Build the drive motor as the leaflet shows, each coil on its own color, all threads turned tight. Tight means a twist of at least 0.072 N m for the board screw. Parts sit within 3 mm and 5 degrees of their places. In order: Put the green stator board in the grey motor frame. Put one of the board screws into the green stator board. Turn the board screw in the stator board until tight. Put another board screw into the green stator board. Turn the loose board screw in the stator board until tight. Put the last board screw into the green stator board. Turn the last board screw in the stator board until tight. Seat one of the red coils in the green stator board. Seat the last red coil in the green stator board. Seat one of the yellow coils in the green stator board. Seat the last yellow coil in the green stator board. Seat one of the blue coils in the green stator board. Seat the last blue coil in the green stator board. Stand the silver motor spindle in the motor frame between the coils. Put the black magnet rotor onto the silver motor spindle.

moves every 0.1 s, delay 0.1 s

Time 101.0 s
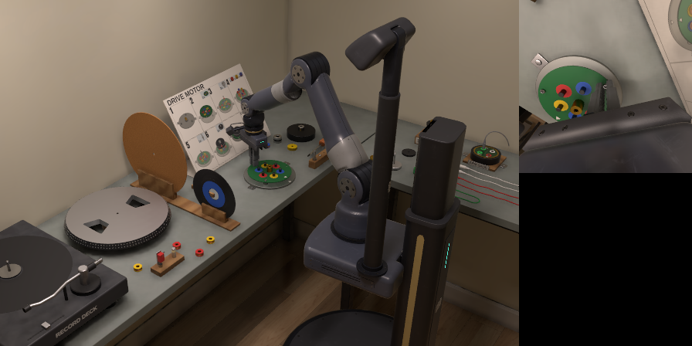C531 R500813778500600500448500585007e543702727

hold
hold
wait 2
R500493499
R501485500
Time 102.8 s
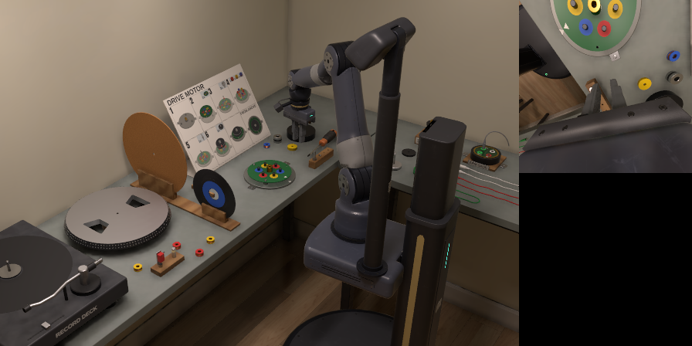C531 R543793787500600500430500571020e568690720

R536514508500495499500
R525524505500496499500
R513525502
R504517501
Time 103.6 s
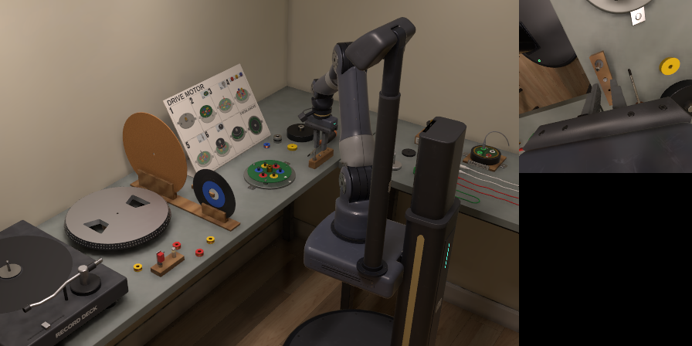C531 R560804790500600499424500565020e573692726

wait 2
R500505499
R500511499
R500514500
R500512500
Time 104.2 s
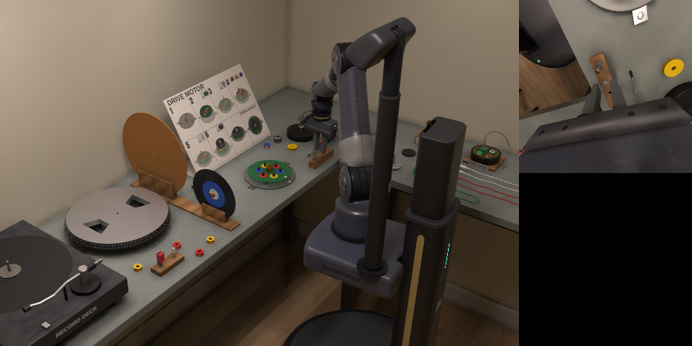C531 R560807790500600499424500565020e572693727

R501510500
R501508499
R500505500
hold
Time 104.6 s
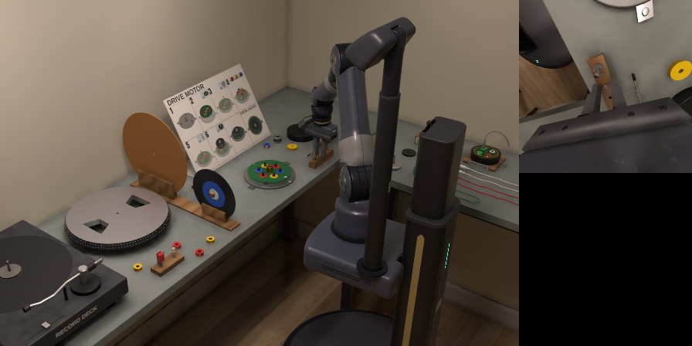C531 R560811790500600499424500565020e572695730

R500500500501500500480
hold
hold
hold
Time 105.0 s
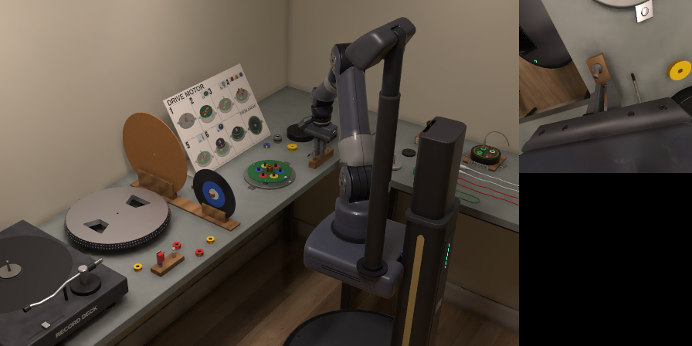C531 R560811790500600500424500565008e572694730

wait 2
R500494499
R500486499
R497474498500499500500
R491465495499497500500
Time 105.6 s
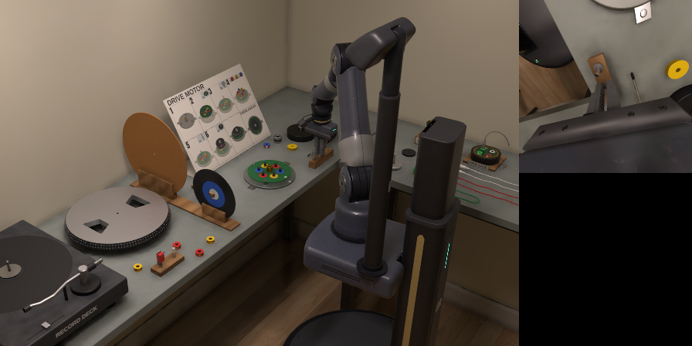C531 R560809790500600500424500565008e572693728

R478465489500493500500
R466473483500490500500
R458485478500488500500
R457496477499487500500
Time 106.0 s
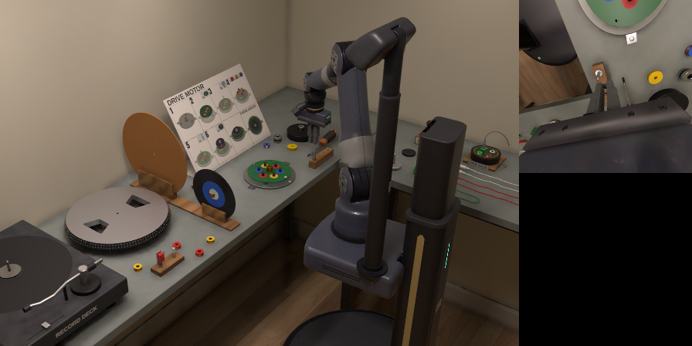C531 R551795786500600500418500557008e571689719

R461504480499488500500
R469509485500491501500
R478514489500493501500
R485519491500495501500
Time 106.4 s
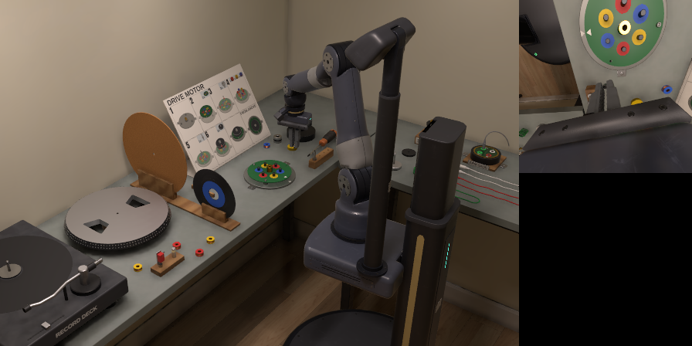C531 R534796778500600500410500543008e565689716

R490523495500497501500
R495523497
R498520499500499500500
R500515499
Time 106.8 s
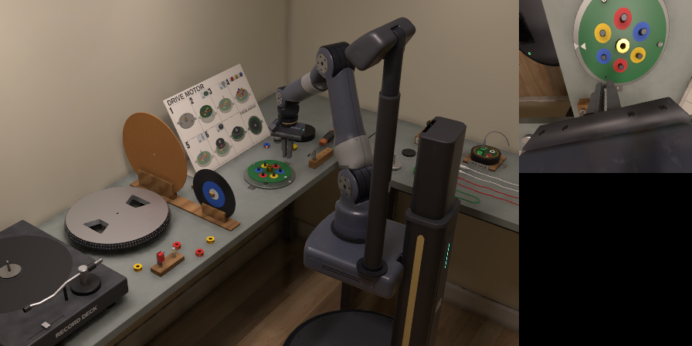C531 R530805775500600500407500538008e561691719

R500508500
R500502500
hold
hold
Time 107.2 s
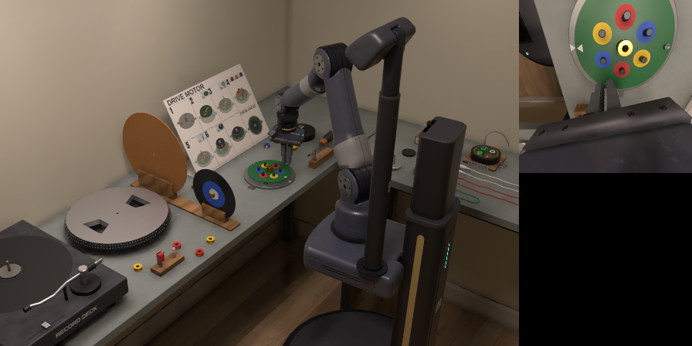C531 R529809775500600500407500537008e559692722

hold
R501501500
R501503501
R501504501
R500504501
R500504500
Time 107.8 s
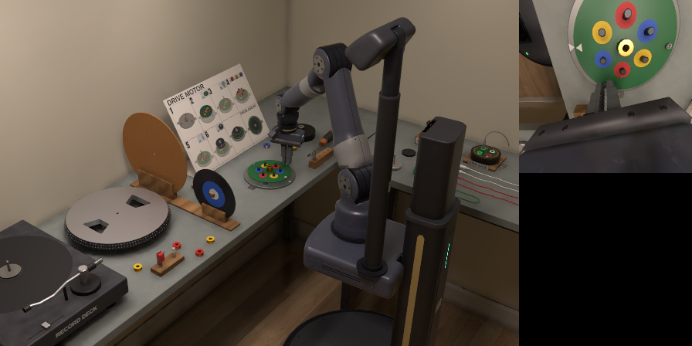C531 R529810775500600500407500537008e559693722

R500505500
R500505499
R500504499
R500499500
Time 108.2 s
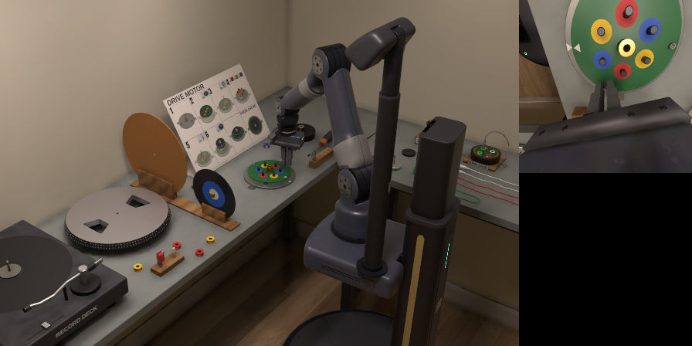C531 R529813775500600500407500537008e558694724

hold
hold
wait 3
R500499499500514500500
R500499499500530500500
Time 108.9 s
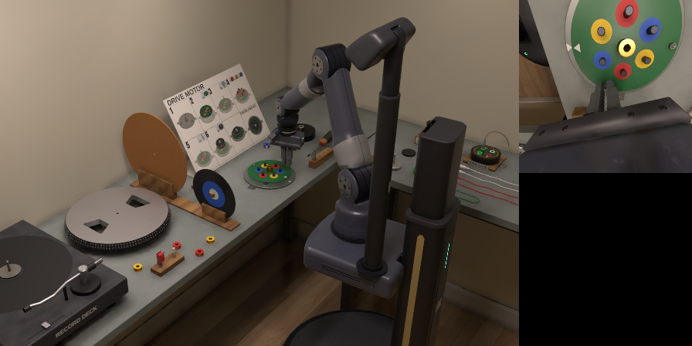C531 R529813775500600500407500537008e558694724

R500499499500541500500
R500499499500547500500
R500499500501550500500
R500499500501549500500
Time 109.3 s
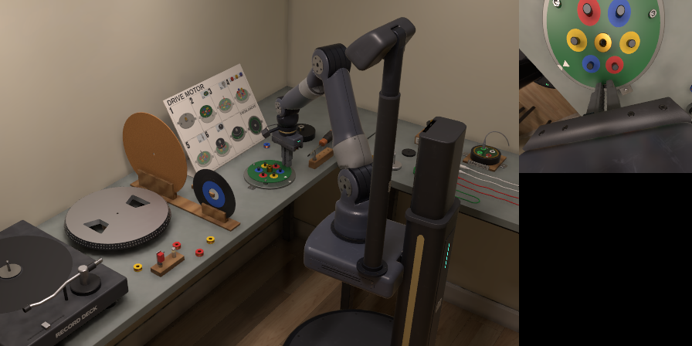C531 R530813775500600500441500580008e558694724

R499499500500549500500
R499499500500550501500
R499499500501550501500
R499499500501548500500
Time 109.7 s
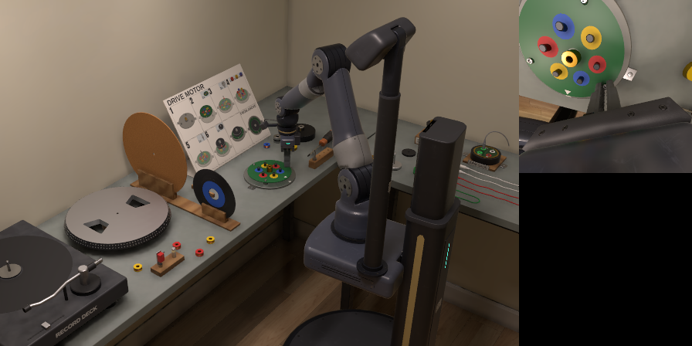C531 R530813775500600499510501599008e558694724

R499499501501543500500
R499499501501535500510
R499499501501521500509
R500500501500507501500
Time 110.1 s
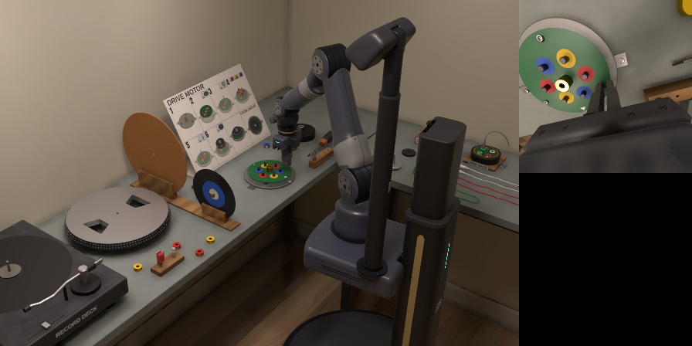C531 R530813775500600500567500574008e558694723

R501503500
R501505499500498500500
R500504499
hold
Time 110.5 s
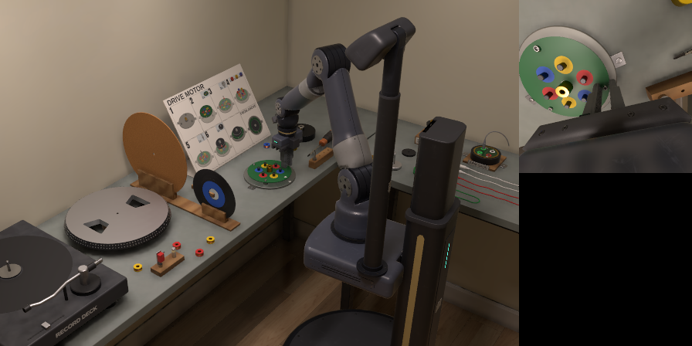C531 R529813775500600500571500571017e558694724

hold
R501500499500499500500
R501498499500495500500
R500497499500483500500
R500498500500469500500
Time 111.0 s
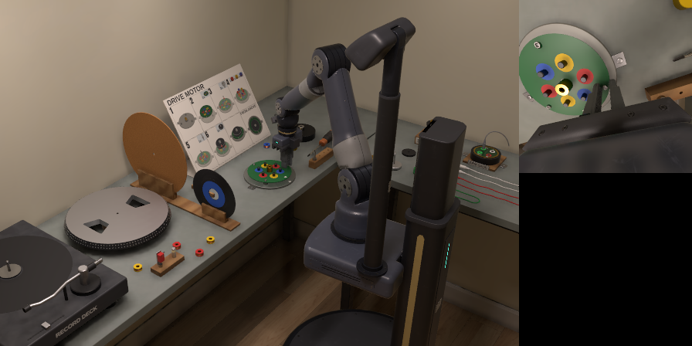C531 R529813775500600500566500575017e558694724

R500499500500457500500
R501500500500450500500
R501499500500448500500
R501499500500448500500
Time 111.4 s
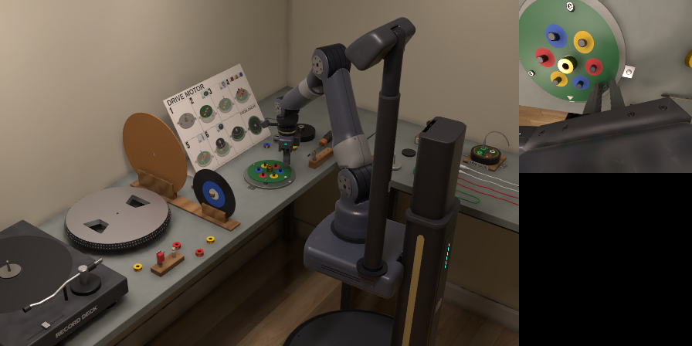C531 R529813775500600500506500600017e558694724

R500500500500448500500
R500500499499446500500
R500500499499446500500
R501499500500446500500
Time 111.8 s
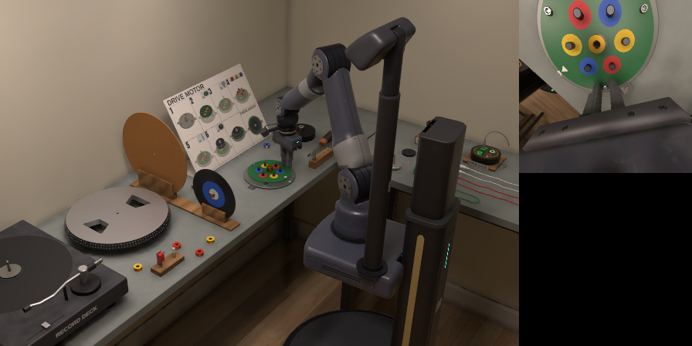C531 R529813775500600500434500575017e558694724

R501499500500447500500
R500500500500447500500
R500500500500446500500
R500500499500447500500
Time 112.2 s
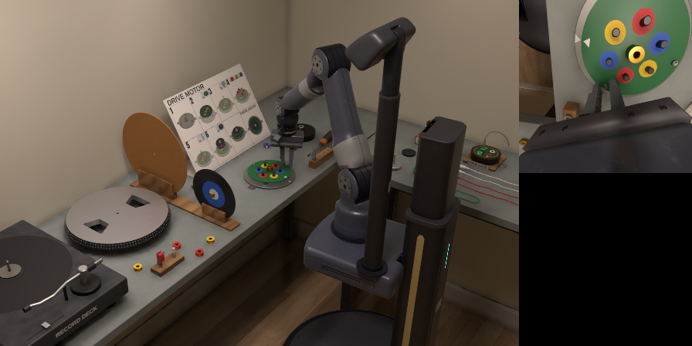C531 R529813775500600500400500505017e558694724

R501499499500448500500
R501499500500448500500
R501500500499446500500
R500500500499447500500
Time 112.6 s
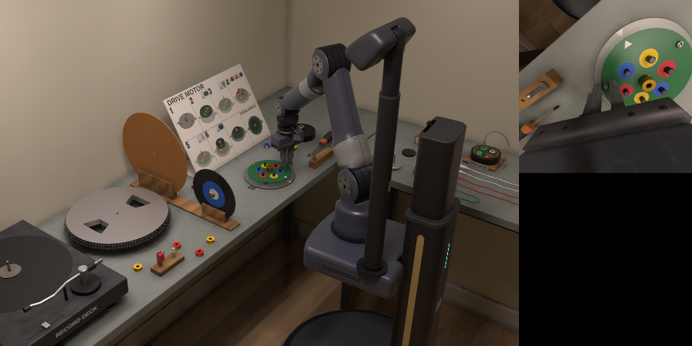C531 R529813775500600500426500433017e558694723

R500500500500447500500
R500499500500446500500
R500499499500447500500
R500500499500447500500
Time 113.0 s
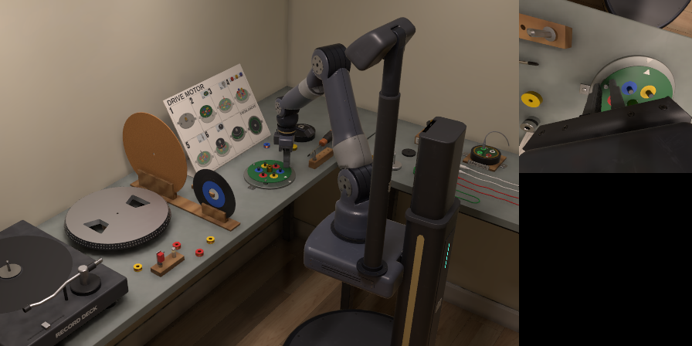C531 R529813775500600500495500400017e558694724

R501500500500446500500
R501500500500447500500
R501499500500446500500
R500499499500447500500
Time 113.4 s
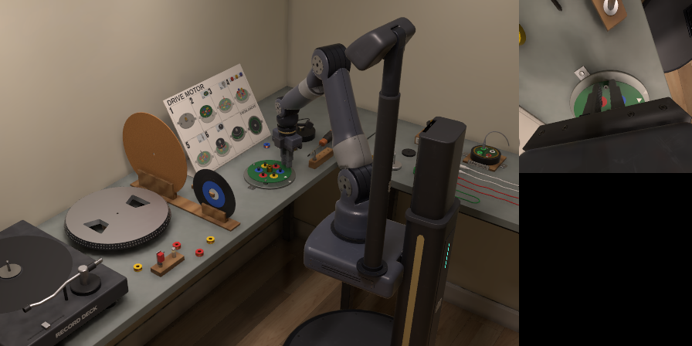C531 R529813775500600500568500427017e558694724

R500499500500454500500
R500500500500462500483
R501500500500476500500
R501500499500492500500
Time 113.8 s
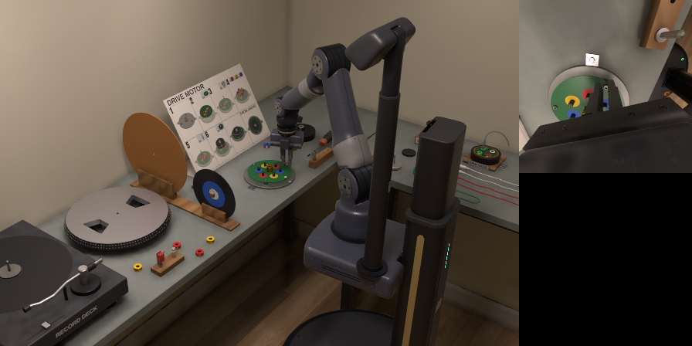C531 R529813775500600500598500481009e558694724

R500500500500513500500
R500500500500530500500
R500500500500543500500
R500499500500551501500
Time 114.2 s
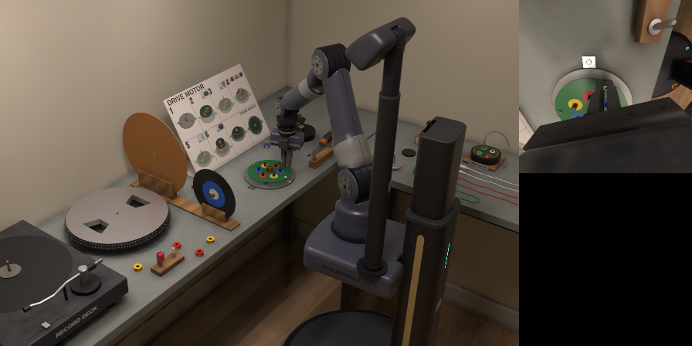C531 R529813775500600500593500464008e558694724

R500499500500554501500
R500499500500554500500
R500499500500553500500
R500499500501554500500
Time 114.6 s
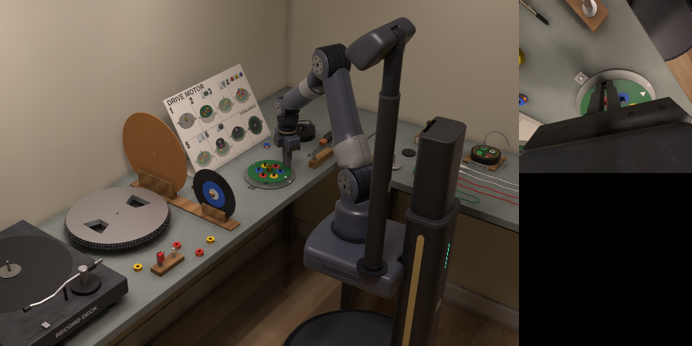C531 R530813775500600499532499405008e558694724

R500499500501553500500
R500499500500554500500
R500499500500553500500
R500499501501555500500
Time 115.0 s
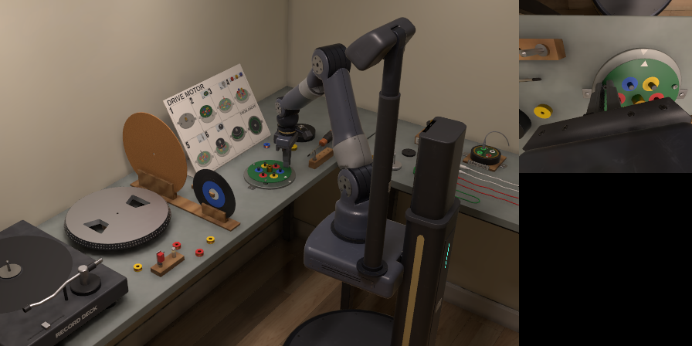C531 R530813775500600500455500411008e558694724

R500499501501554500500
R500499501501553500500
R500499501501554500500
R500499501501554500500
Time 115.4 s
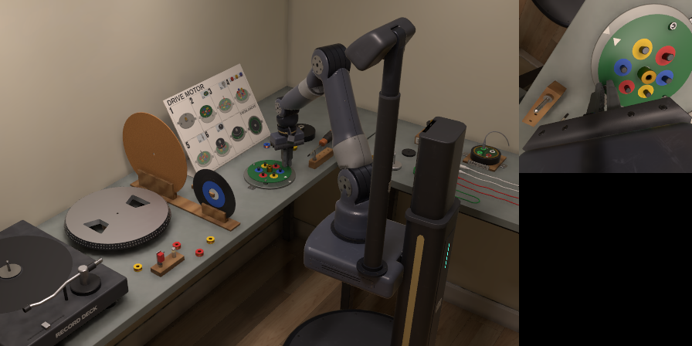C531 R529813775500600500404500470008e558694724

R500499501501553501500
R500499501501554501500
R500499501500554500500
R501499501500554500500
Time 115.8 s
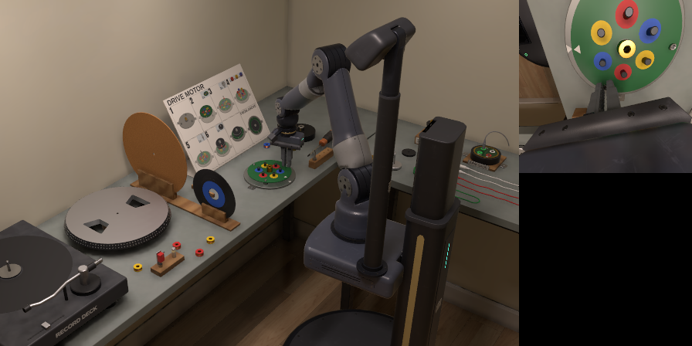C531 R529813775500600500412500547008e558694724

R501499501501554500500
R501499501501555500500
R501499501501554500500
R501499501501553500500
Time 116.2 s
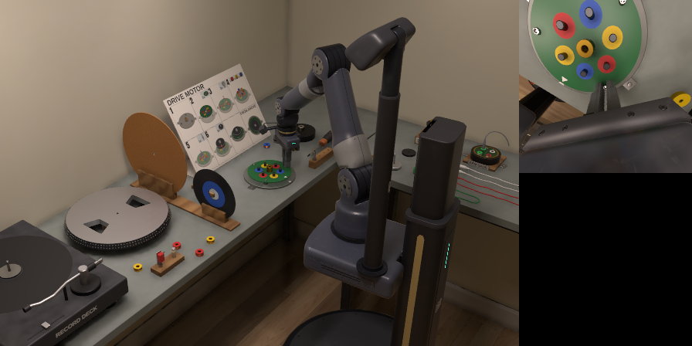C531 R529813775500600500473500596008e558694724

R501499500500553499500
R501499500500553499500
R501499500501547500500
R501499500501539500500
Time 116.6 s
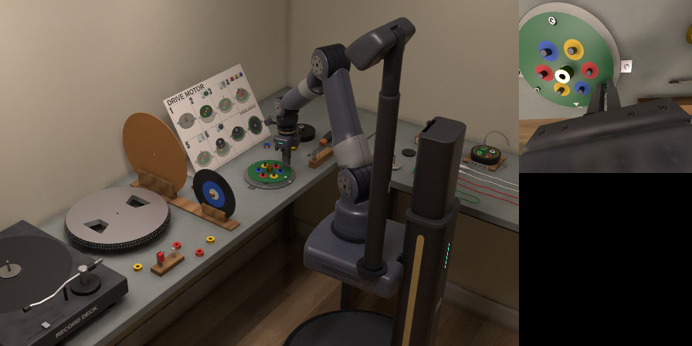C531 R529813775500600500548500588008e558694724

R501499500500523500500
hold
hold
hold
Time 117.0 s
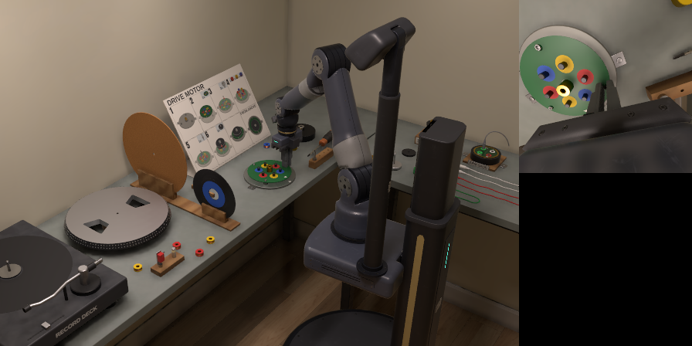C531 R529813775500600500571500571008e558694724

R501499500500499500510
R501499500500495500509
R501499500500483500500
R500499500500470500500
R500500499500458500500
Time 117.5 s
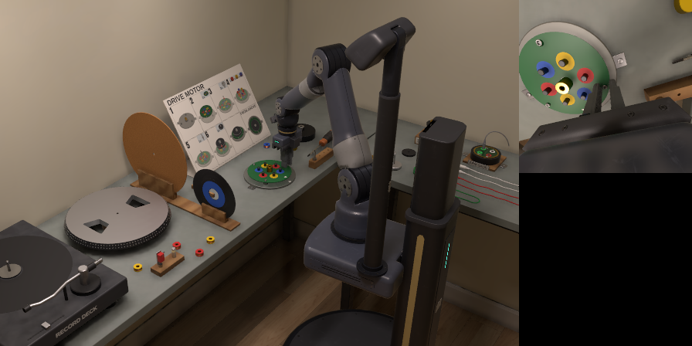C531 R529813775500600500562500578017e558694724

R500500499500450500500
R501500500500449500500
R501499500500449500500
R500499500500448500500
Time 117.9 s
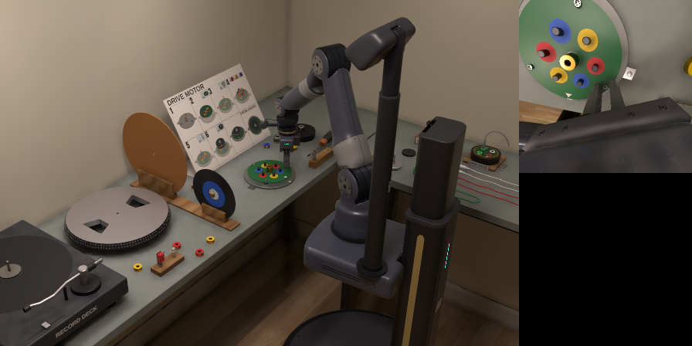C531 R529813775500600500498500600017e558694724

R500500499500448500500
R500500499500448500500
R501500500499446500500
R501499500499447500500
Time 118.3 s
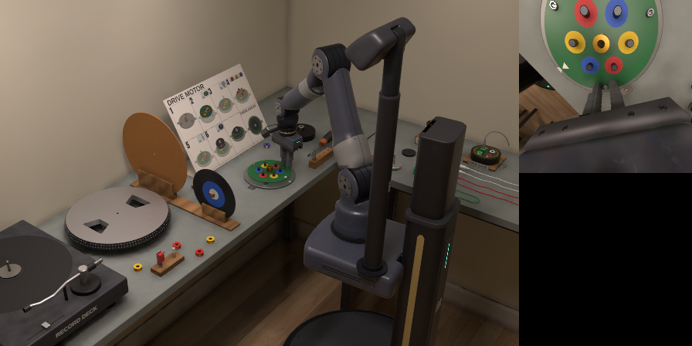C531 R529813775500600500429500570017e558694723

R500499500500448500500
R500499499500448500500
R501500499500448500500
R501500500500448500500
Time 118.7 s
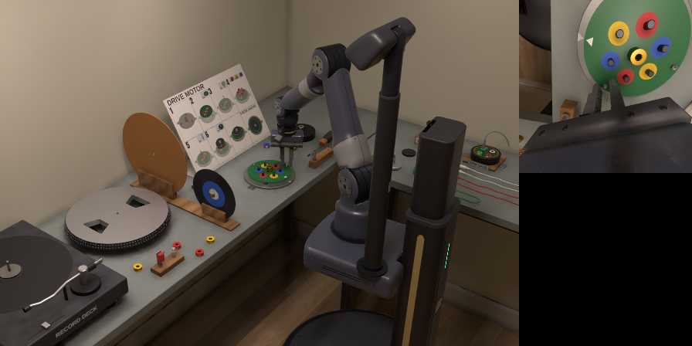C531 R529813775500600500400500499017e558694723

R500500500500447500500
R500500500500447500500
R500499500500448500500
R501499500499447500500
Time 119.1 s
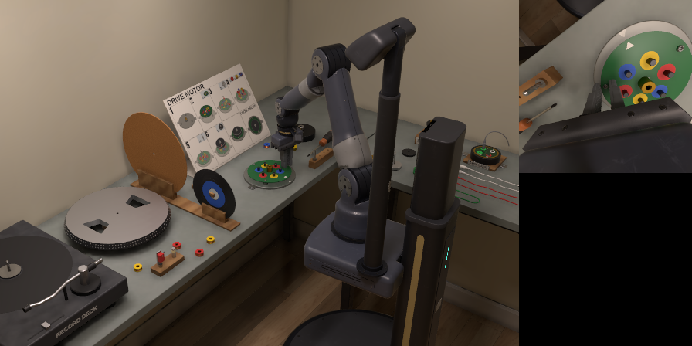C531 R529813775500600500429500429017e558694724

R501500500499447500500
R500500500500447500500
R500499499500447500500
R500499499500448500500
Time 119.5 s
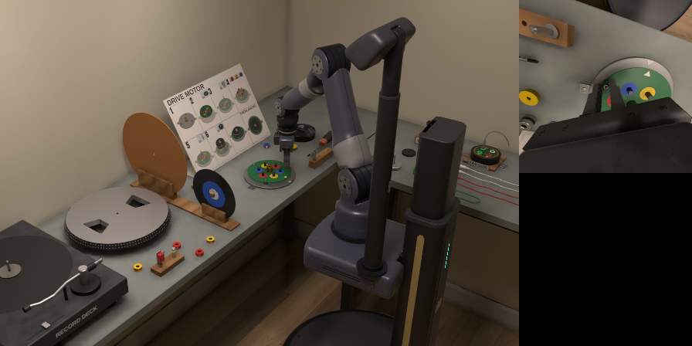C531 R529813775500600500500500400017e558694724

R501500500500448500500
R501500500500447500500
R501500500500448500500
R500499500500454500500
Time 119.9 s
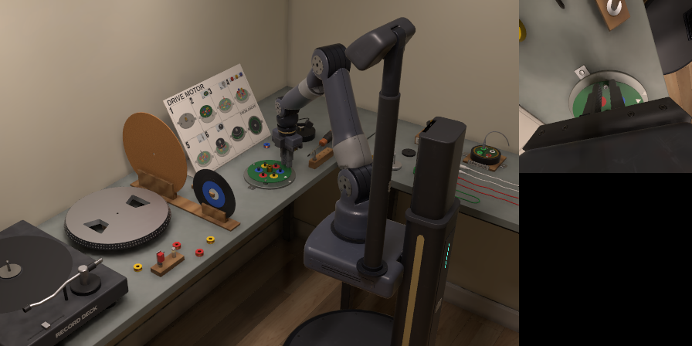C531 R529813775500600500570500429017e558694724

R500499500500463500483
R500499499500477500500
R501500499500493500500
R500500500500513501500
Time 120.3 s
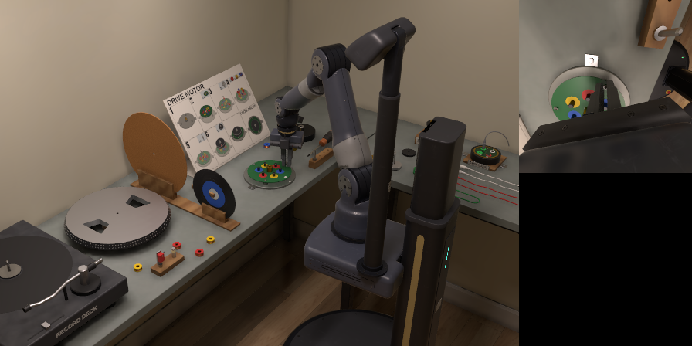C531 R529813775500600500597500476008e558694724

R500500500500530501500
R500500500500542500500
R500500500500549500500
R500500500500552500500
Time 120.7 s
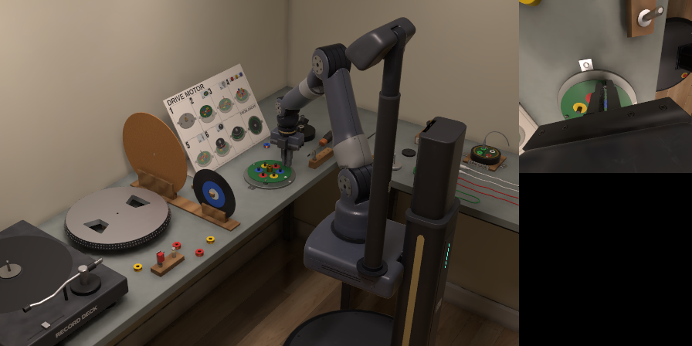C531 R529813775500600500581500442008e558694724

R500500500500552500500
R500500500500552500500
R500500500501553500500
R500500500501554500500
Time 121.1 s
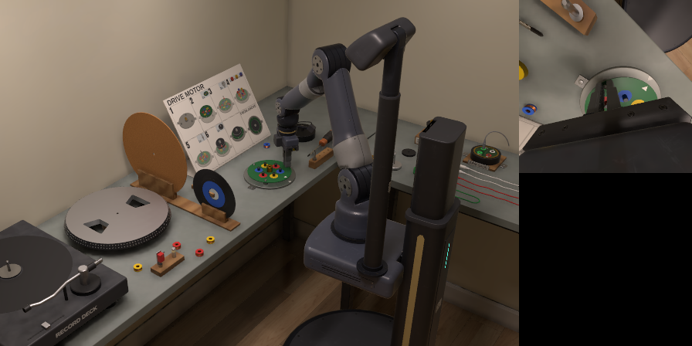C531 R530813775500600500518500402008e558694724

R499500500500552500500
R499500500500552500500
R500500501501552500500
R500500501501553500500
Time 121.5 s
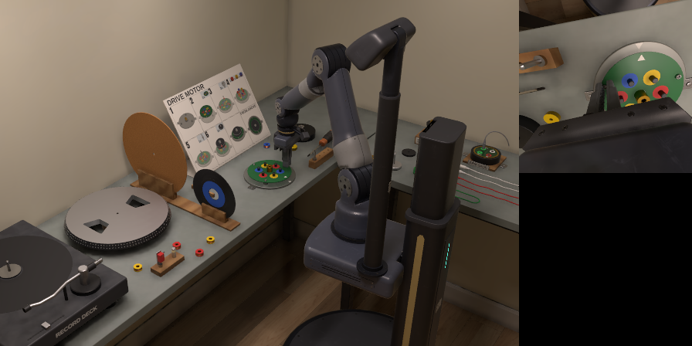C531 R530813775500600500442500418008e558694724

R500499501501553501500
R500499501501553501500
R500499501501552500500
R500499501500554500500
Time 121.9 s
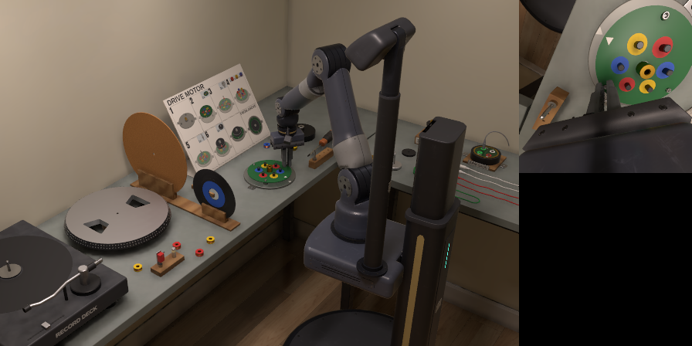C531 R529813775500600500402500483008e558694723

R500499501500553500500
R500499501501554500500
R501499501501552500500
R501499501501552500500
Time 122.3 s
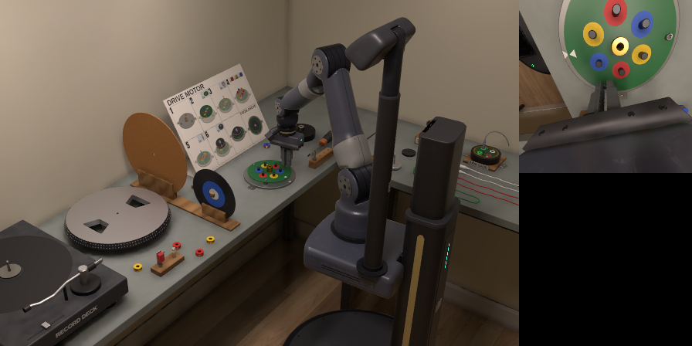C531 R529813775500600499419500559008e558694724

R501499501501553500500
R501499501501553500500
R501499501501553500500
R501499500500553500500
